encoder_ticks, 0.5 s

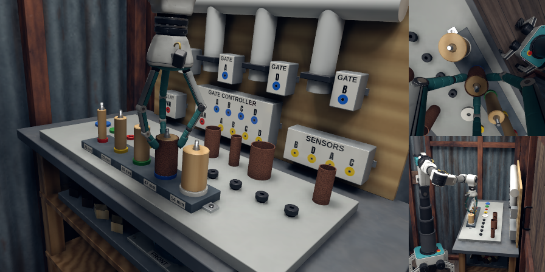R joints 53 92 -72 137 77 -77 -46, 351 -413 971, 0 0 -100, -5 100 0, 42, tips 0 -28 199, 23 13 199, -23 14 199. Torso joints 468. Base. Camera -221 -640 1196, 91 24 -32, 28 -96 7
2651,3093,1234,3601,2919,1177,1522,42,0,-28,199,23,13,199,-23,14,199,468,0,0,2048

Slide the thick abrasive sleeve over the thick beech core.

2684,3107,1278,3594,2983,1131,1492,49,0,-32,199,27,16,199,-27,16,199,468,0,0,2048
